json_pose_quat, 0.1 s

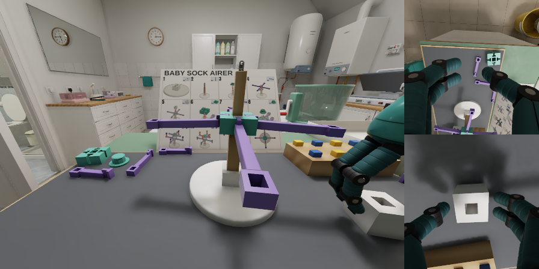R 348 -258 54, 0 -1 -100, 19 98 -1, 59, tips 0 -39 145, 12 38 147, -12 37 147. L 430 379 312, 0 0 -100, 100 0 0, 28, tips 0 23 145, 12 -22 147, -12 -22 146. Base. Head 0 20. Camera 201 0 210, 94 0 -34, 0 -100 0
{"right": {"position": [0.348, -0.258, 0.054], "rotation": [0.001, -0.097, -0.995, 0.003], "gripper": 0.059, "thumb": [0.000, -0.039, 0.145], "index": [0.012, 0.038, 0.147], "middle": [-0.012, 0.037, 0.147]}, "left": {"position": [0.430, 0.379, 0.312], "rotation": [0.000, -0.708, -0.707, -0.001], "gripper": 0.028, "thumb": [0.000, 0.023, 0.145], "index": [0.012, -0.022, 0.147], "middle": [-0.012, -0.022, 0.146]}, "base": [0.000, 0.000, 0.000], "head": [0.000, 0.351]}

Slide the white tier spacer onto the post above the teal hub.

{"right": {"position": [0.348, -0.258, 0.055], "gripper": 0.052, "thumb": [0.000, -0.034, 0.145], "index": [0.012, 0.033, 0.147], "middle": [-0.012, 0.033, 0.147]}, "left": {"gripper": 0.027, "thumb": [0.000, 0.022, 0.145]}}
